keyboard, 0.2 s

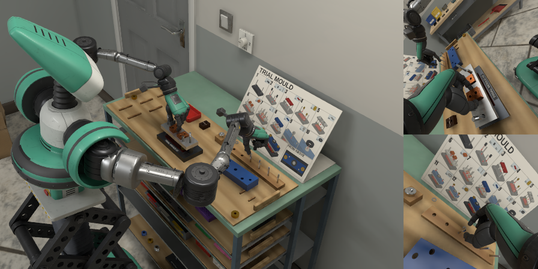R 193 1034 1259, 1 100 1, 74 -2 67, 9, tips 15 30 124, 16 63 125, 6 44 75, -10 40 66, -21 39 60. L -101 1025 1393, -3 100 6, -61 -7 79, 15, tips 15 -25 125, 15 -66 125, 6 -45 63, -10 -42 56, -22 -42 51. Base. Camera 1121, 0 61 79, 100 0 0

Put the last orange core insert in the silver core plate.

L> f3 w2 k3 x15
